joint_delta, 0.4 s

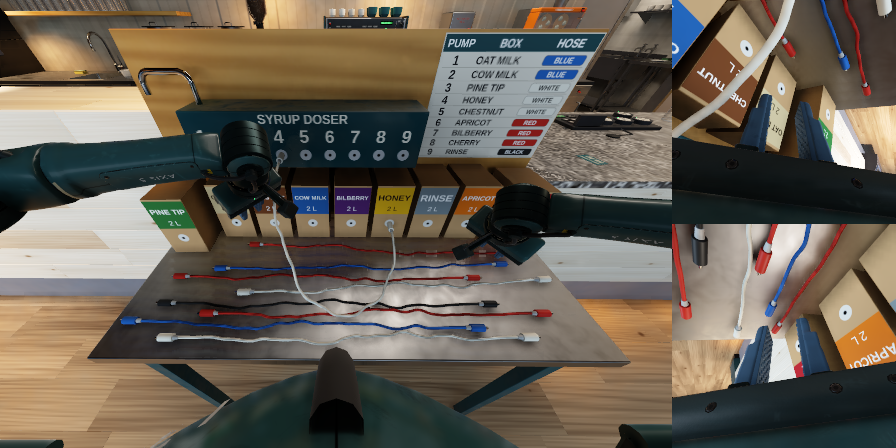R joints 108 64 -119 123 -124 84 -60, 457 -350 931, 40 -40 -82, 81 57 12, 26. L joints 97 38 -92 111 -116 100 -62, 505 190 1000, 45 32 -84, -71 69 -12, 26. Torso joints 367. Base. Head 0 41. Camera 113 0 1303, 75 0 -66, 0 -100 0

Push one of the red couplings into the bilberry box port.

R504538482422514510562500 L437473471411451485612500
